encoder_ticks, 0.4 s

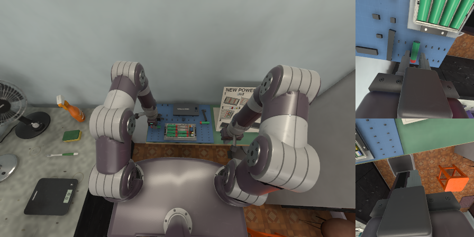R joints 15 7 56 111 -1 6 -15, 294 -254 1001, 0 0 -100, 1 -100 0, 0. L joints -4 49 23 98 1 10 -86, 423 160 926, 0 0 -100, -100 0 0, 27. Torso joints 867. Base. Camera 10 1 1727, 50 2 -86, 3 -100 0
2224,2129,2680,3311,2041,2119,1873,0,1998,2607,2309,3163,2058,2162,1067,27,867,0,0,2048

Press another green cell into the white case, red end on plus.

2224,2130,2680,3310,2041,2119,1873,0,1996,2630,2315,3147,2054,2144,1078,27,867,0,0,2048
